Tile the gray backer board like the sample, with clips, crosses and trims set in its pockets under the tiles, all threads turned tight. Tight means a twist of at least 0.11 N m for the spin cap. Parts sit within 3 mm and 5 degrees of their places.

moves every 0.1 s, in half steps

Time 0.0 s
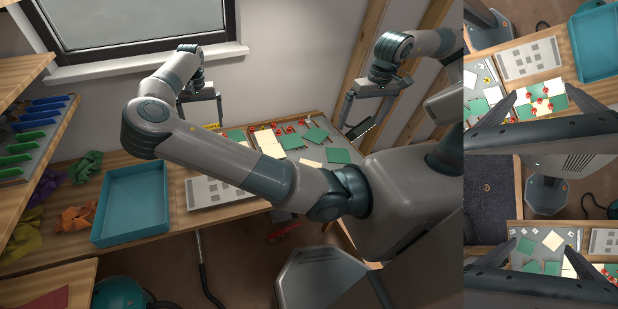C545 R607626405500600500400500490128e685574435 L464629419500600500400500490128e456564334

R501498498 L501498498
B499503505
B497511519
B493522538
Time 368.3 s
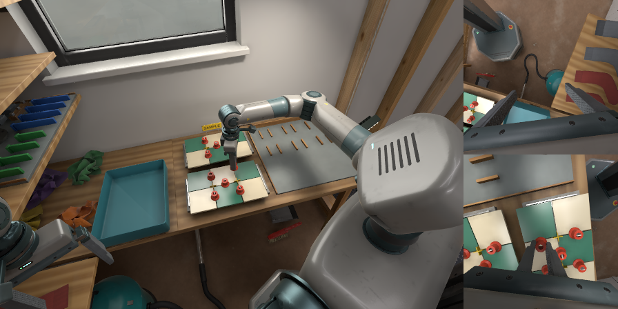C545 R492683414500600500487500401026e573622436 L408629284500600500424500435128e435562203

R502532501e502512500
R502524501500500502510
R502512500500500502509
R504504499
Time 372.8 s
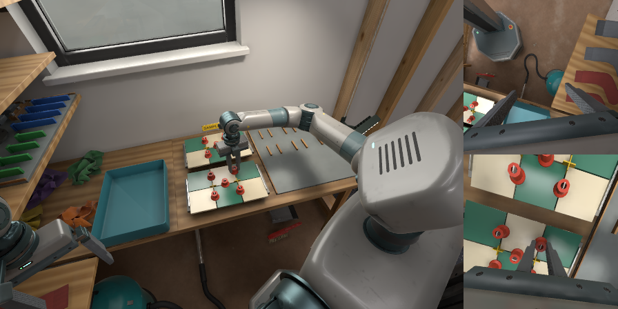C545 R492689414500600500596500527027e573635435 L408629284500600500424500435128e435562203

R502500501500644500500
R502500501500644502500
R502500501500642502500
R502500501500636500500
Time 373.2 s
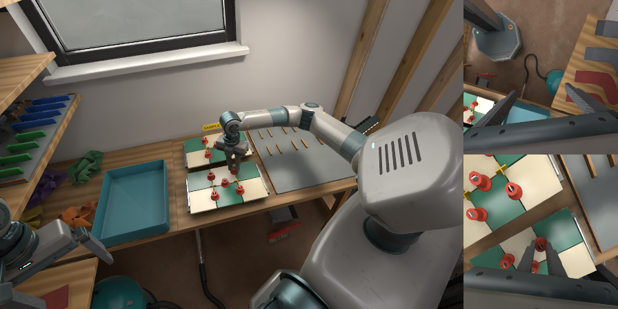C545 R492689414500600500591500459027e573634435 L407629284500600500424500435128e435562203

R502500500500598500500
R502500500500556500500
hold
hold
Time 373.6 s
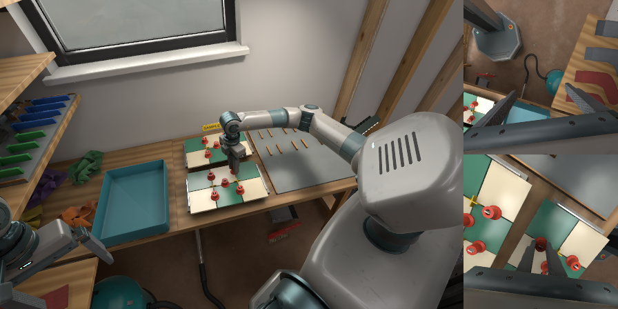C545 R491689414500600500558500418027e573636434 L407629284500600500424500435128e435561203

hold
hold
R502498500500500500510
R502498500500500500508
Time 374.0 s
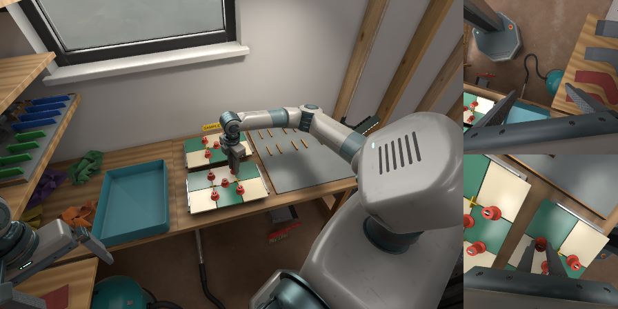C545 R492689414500600500557500418037e573636434 L407629284500600500424500435128e435561203

hold
R504498501
R504498501500476500500e500490502
R504498501500432500500
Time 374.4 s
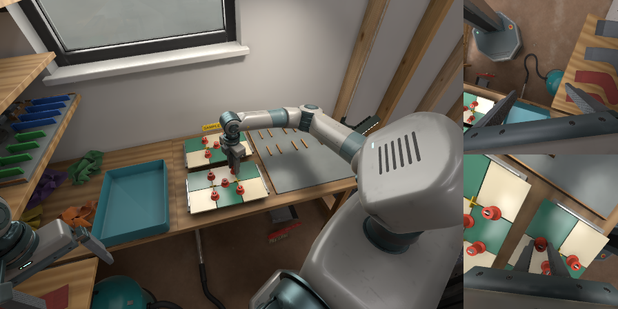C545 R492689414500600500559500419035e573636434 L407629284500600500424500435128e435562203

R502498500500388500500
R502498500500362500500
R501500498500354500500
R502498500500352500500
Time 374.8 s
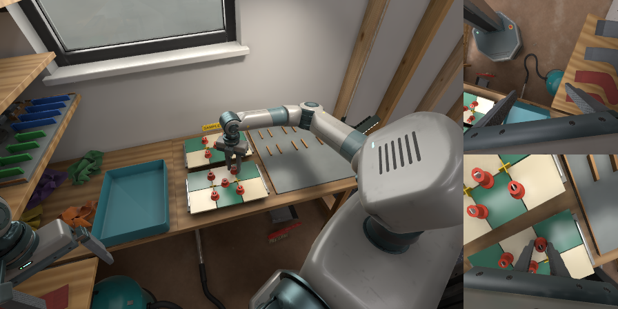C545 R492689414500600500596500473035e573633435 L407629284500600500424500435128e435561203

R502498500500350500500
R502498500500350500500
R502498500500350502500
R502498500500350502500
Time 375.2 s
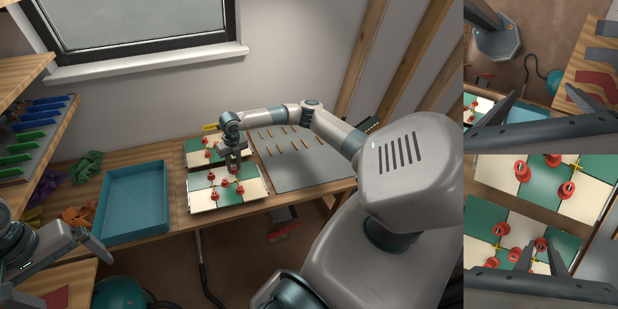C545 R492689414500600500585500553035e573631435 L407629284500600500424500435128e435561203

R502498500500350500500
R504498499500350500500
R502498500500350500500
R502498500500350500500
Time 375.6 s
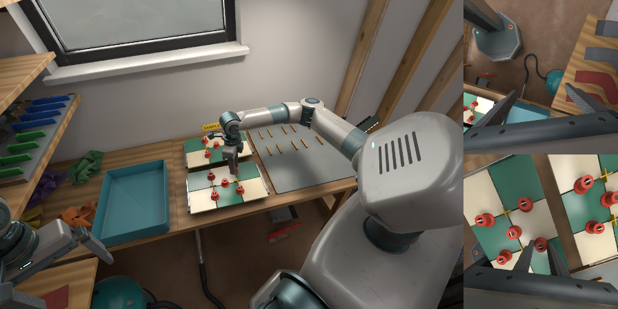C545 R492689414500600500518500598035e573629436 L407629284500600500424500435128e435561203

R502498500500350500500
R504498501500350500500
R504498501500350500500
R502498501500350500500
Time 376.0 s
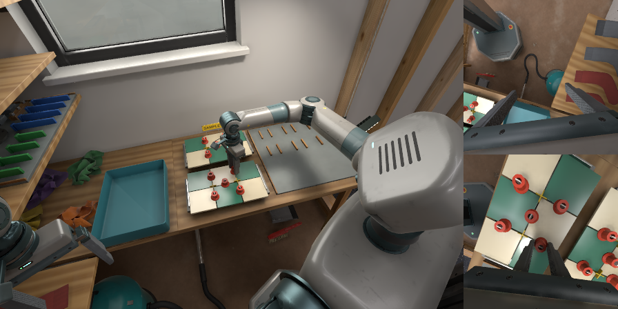C545 R492689414500600500448500585035e574627436 L407629284500600500424500435128e435561203

R502498500500350500500
R502498500500350500500
R502500500500350500500
R504500499500350500500e498488500
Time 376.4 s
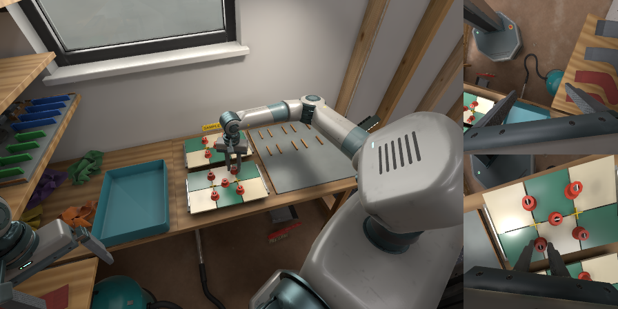C545 R492689414500600500402500519035e574626436 L407629284500600500424500435128e435561203

R504498499500350500500
R502498500500350500500
R502498500500350500500
R502498500500350500500
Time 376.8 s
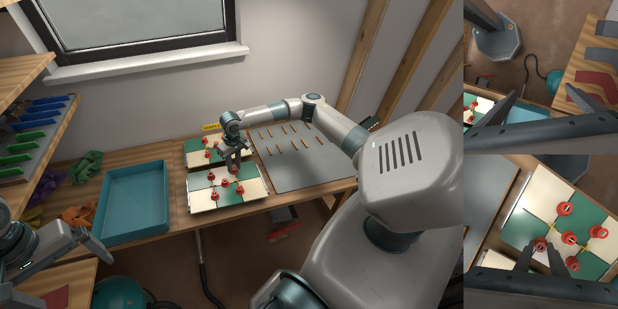C545 R492689414500600500420500440035e574624436 L408629284500600500424500435128e435561203

R502498500500350500500
R502498500500350500500
R502498500500374500500
R502498500500420502500
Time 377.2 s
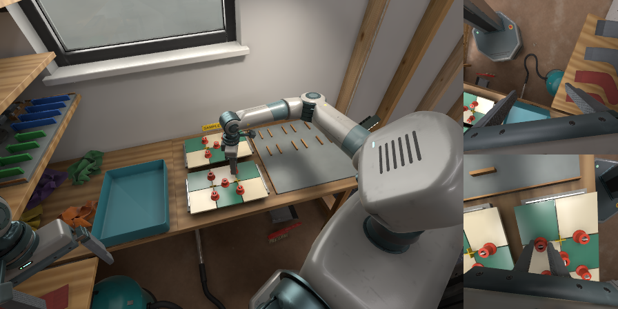C545 R492689414500600500490500400035e574623436 L407629284500600500424500435128e435561203

R504498499500462502500
hold
R504498501502496500489
hold
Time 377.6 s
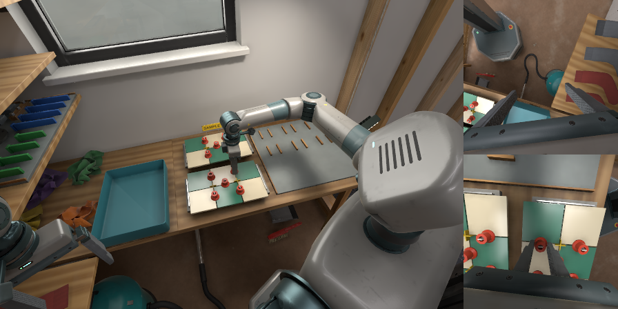C545 R492689414499600500516500401026e574623436 L408629284500600500424500435128e435561203

hold
hold
R502500500500526500496
R502500500500570500500
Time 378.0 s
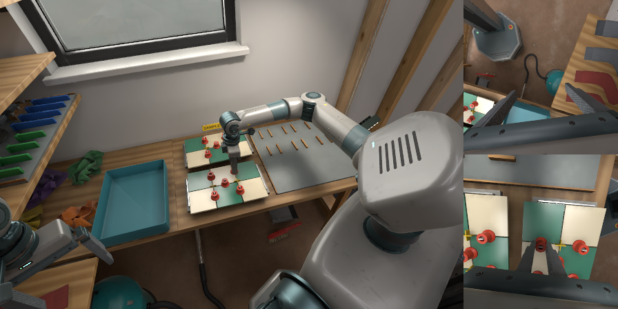C545 R492689414500600500514500401027e574623436 L407629284500600500424500435128e435561203

R502500500498612500500
R502500500498638500500e500502500
R502500500498646500500
R502500500500648500500
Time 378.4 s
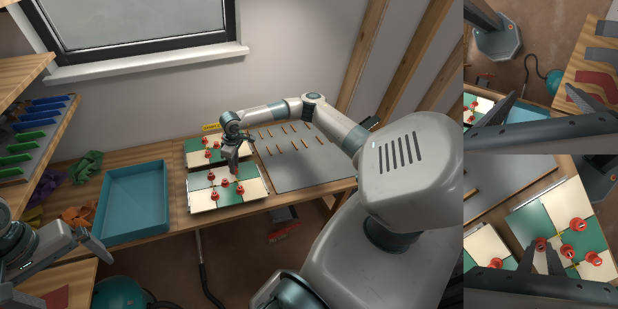C545 R492689414500600500449500414027e574624436 L408629284500600500424500435128e435561203

R502500500500650500500
R502500500500650500500
R502500500500650502500
R502500500500650502500
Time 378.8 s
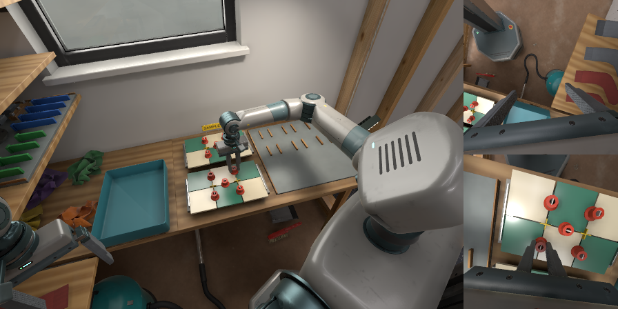C545 R492689414500600500405500469027e574625436 L407629284500600500424500435128e435562203

R502500500500650500500
R502500500500650500500
R502500500498650500500
R502500500500650502500
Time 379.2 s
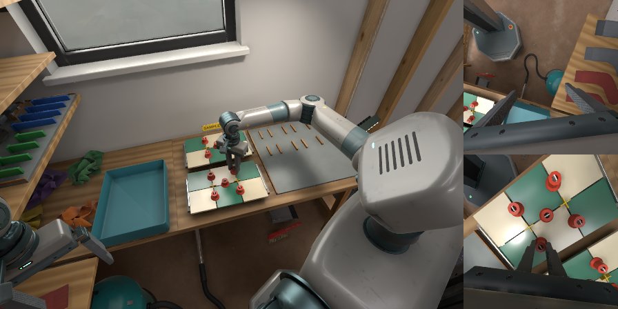C545 R492689414501600500419500558027e573626436 L407629284500600500424500435128e435561203

R502500500500650502500
R502500500500650502500
R502500500500650500500
R502500500500650500500
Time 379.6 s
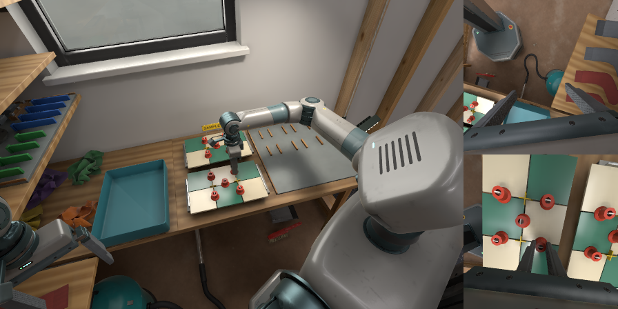C545 R492689414500600500488500599027e573629436 L408629284500600500424500435128e435562203

R502500500500650500500
R502500500500650502500e498506499
R502500500500650502500
R502500500500650502500
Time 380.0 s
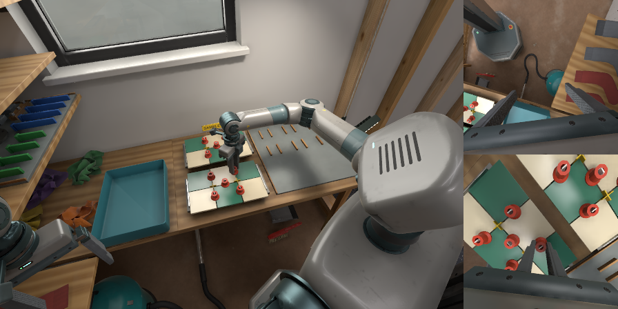C545 R492689414500600500557500582027e573630436 L408629284500600500424500435128e435561203

R502500500500650500500
R502500500500650500500
R502500500500650500500
R502500500500650502500
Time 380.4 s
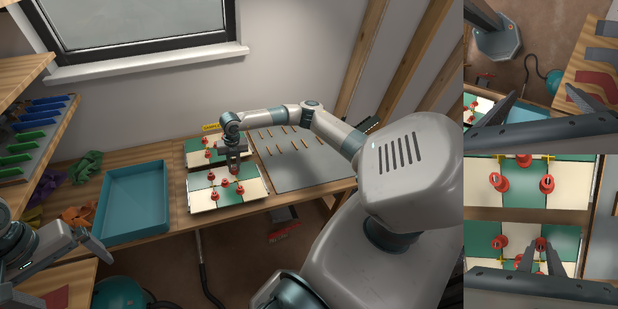C545 R492690414500600500600500502027e573632435 L407629284500600500424500435128e435562203

R502500500500650502500
R502500500500650500500
R502500500500626500500
R502500500500582500500
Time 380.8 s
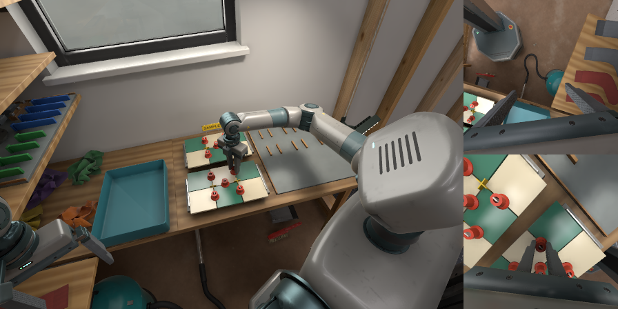C545 R492690414500600500571500429027e573635435 L408629284500600500424500435128e435562203

hold
hold
hold
hold
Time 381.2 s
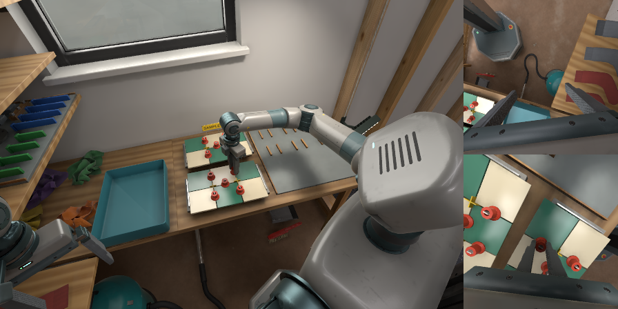C545 R492690414500600500557500418027e573636434 L408629284500600500424500435128e435562203

R502498500500500500510
R502498500500500500508
R502498500500492500500
R502498501500454500500
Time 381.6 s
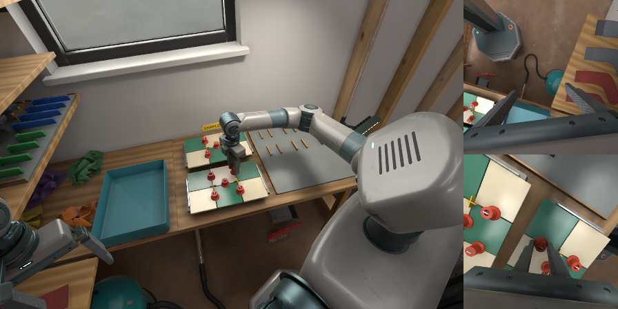C545 R491690414500600500558500419035e573636434 L407629284500600500424500435128e435562203

R502498501500410500500
R504498501500374500500
R504498499500358500500
R504498499500352500500
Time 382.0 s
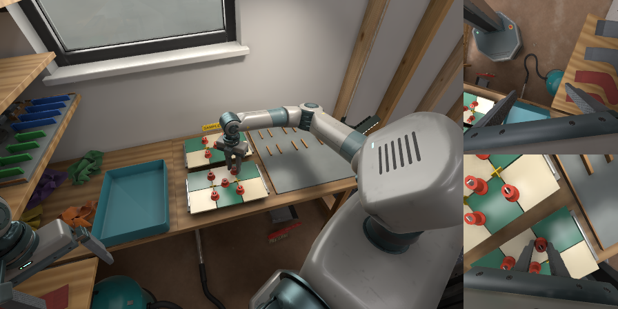C545 R492690414500600500589500454035e573634435 L407629284500600500424500435128e435561203

R502498500500350500500
R502498500500350500500
R502498500500350500500
R502498500500350500500
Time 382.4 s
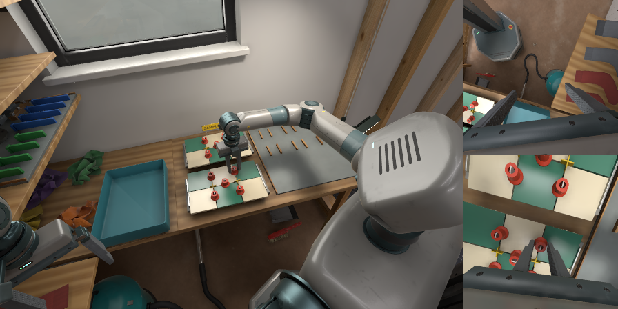C545 R492690414500600501590500544035e573632435 L407629284500600500424500435128e435561203

R502498500498350500500
R502498500500350500500
R502498500500350500500
R502498500500350500500
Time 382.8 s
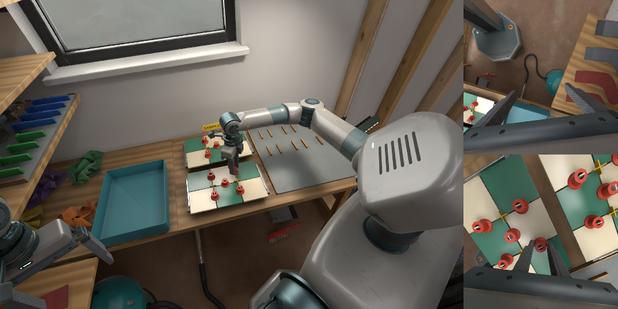C545 R492690414500600500528500596035e573630436 L407629284500600500424500435128e435562203

R502498500500350500500e500484502
R502500500500350500500
R504498499500350500500
R504498499500350500500
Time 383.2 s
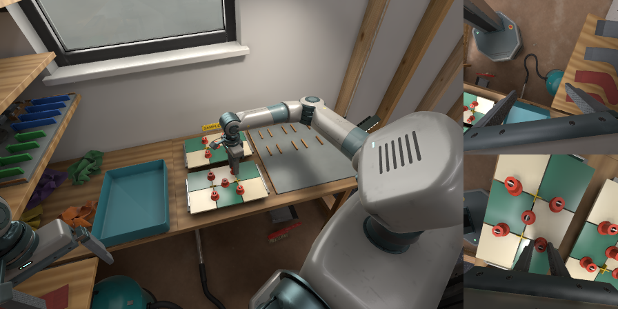C545 R492690414500600500448500585035e573627436 L407629284500600500424500435128e435561203

R502498500500350500500
R502500500500350500500
R502498500500350500500
R502498500500350500500
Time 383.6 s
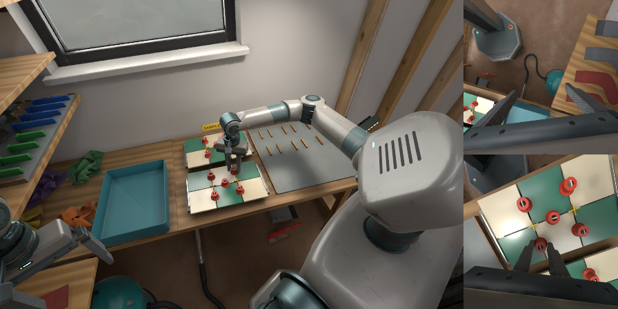C545 R491690414500600500402500519035e574626436 L407629284500600500424500435128e435561203

R504498501500350500500
R504498501500350500500
R502498501500350500500
R502498500500350500500
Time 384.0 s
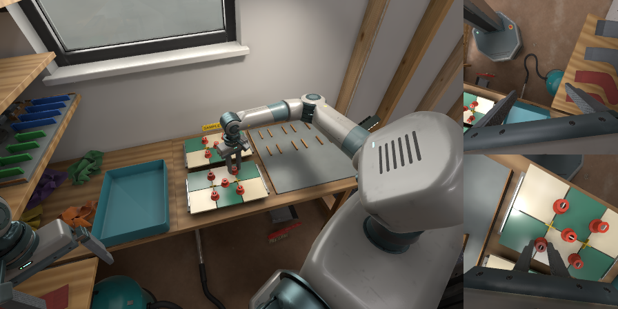C545 R492690414500600500420500440035e574625436 L408629284500600500424500435128e435561203

R502498500500350500500
R502498500502350500500
R502498500502358500500
R502498500500396500500
